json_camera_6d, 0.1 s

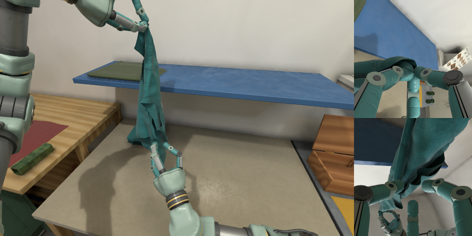R -59 98 540, -36 -75 55, -92 20 -33, 31, tips 0 -24 146, 20 12 145, -21 12 145. L -87 -239 422, 69 4 72, 31 -92 -25, 0, tips 0 10 144, 5 -5 142, -5 -2 141. Base. Head 14 32. Camera 619, 0 -85 -53
{"right": {"position": [-0.059, 0.098, 0.540], "rotation": [-0.134, 0.628, 0.767, -0.922, 0.204, -0.328], "gripper": 0.031, "thumb": [0.000, -0.024, 0.146], "index": [0.020, 0.012, 0.145], "middle": [-0.021, 0.012, 0.145]}, "left": {"position": [-0.087, -0.239, 0.422], "rotation": [-0.651, -0.399, 0.645, 0.314, -0.916, -0.250], "gripper": 0.000, "thumb": [0.000, 0.010, 0.144], "index": [0.005, -0.005, 0.142], "middle": [-0.005, -0.002, 0.141]}, "base": [0.000, 0.000, 0.000], "head": [0.251, 0.551]}

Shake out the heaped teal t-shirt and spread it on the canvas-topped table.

{"right": {"position": [-0.061, 0.095, 0.545], "rotation": [-0.152, 0.634, 0.758, -0.897, 0.234, -0.375], "gripper": 0.037, "thumb": [0.000, -0.026, 0.147], "index": [0.023, 0.013, 0.147], "middle": [-0.023, 0.013, 0.146]}, "left": {"position": [-0.087, -0.239, 0.421], "rotation": [-0.651, -0.399, 0.645, 0.314, -0.916, -0.250], "gripper": 0.014, "thumb": [0.000, -0.009, 0.132], "index": [-0.016, 0.009, 0.124], "middle": [0.015, 0.009, 0.125]}, "base": [0.000, 0.000, 0.000], "head": [0.252, 0.551]}
